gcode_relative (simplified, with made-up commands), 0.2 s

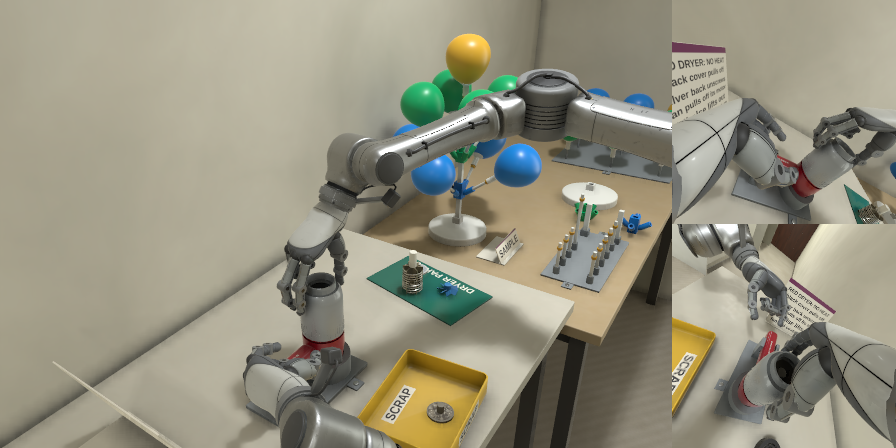R 693 58 169, 0 -2 -100, 19 98 -2, 82, tips 11 2 134, 26 101 136, 7 100 135, -11 45 67. L 644 186 152, 32 -89 -34, -94 -34 0, 30, tips 13 -19 134, 16 -82 135, 7 -47 81, -11 -43 72. Base. Camera 158 702 735, 54 -70 -46, -80 -59 -4

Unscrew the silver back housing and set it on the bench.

T1 G91 G1 X-0.6 Y1.0 Z0.2 A0.2 B0.0 C-15.5 S81.5
T1 M100 (index) -1.0 0.0 0.0
T1 M100 (ring) -0.2 -1.3 1.6
T2 G91 G1 X-0.3 Y0.9 Z0.0 A0.0 B0.0 C0.0 S29.8
